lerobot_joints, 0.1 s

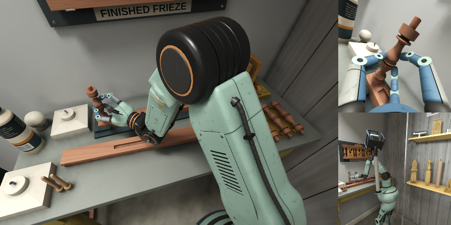R joints -21 32 127 157 74 -86, 533 315 114, 72 69 0, 69 -72 2, 33, tips 0 -28 146, 19 10 146, -22 12 145. Torso joints 312. Base. Head -17 49. Camera 44 187 560, 63 -19 -75, -29 -96 0
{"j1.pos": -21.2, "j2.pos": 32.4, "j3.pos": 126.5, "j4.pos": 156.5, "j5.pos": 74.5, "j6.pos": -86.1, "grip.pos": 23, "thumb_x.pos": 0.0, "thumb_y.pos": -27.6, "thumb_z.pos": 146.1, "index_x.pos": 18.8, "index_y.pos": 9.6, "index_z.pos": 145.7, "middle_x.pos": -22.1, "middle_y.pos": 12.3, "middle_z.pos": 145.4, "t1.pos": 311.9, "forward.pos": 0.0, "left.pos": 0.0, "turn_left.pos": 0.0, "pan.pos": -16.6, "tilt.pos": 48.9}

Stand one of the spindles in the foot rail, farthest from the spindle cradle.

{"j1.pos": -21.1, "j2.pos": 33.3, "j3.pos": 126.3, "j4.pos": 156.5, "j5.pos": 74.8, "j6.pos": -86.4, "grip.pos": 13, "thumb_x.pos": 0.0, "thumb_y.pos": -16.0, "thumb_z.pos": 141.9, "index_x.pos": 8.1, "index_y.pos": -0.2, "index_z.pos": 139.8, "middle_x.pos": -15.2, "middle_y.pos": 5.3, "middle_z.pos": 141.6, "t1.pos": 311.8, "forward.pos": 0.1, "left.pos": 0.0, "turn_left.pos": 0.0, "pan.pos": -16.6, "tilt.pos": 48.9}
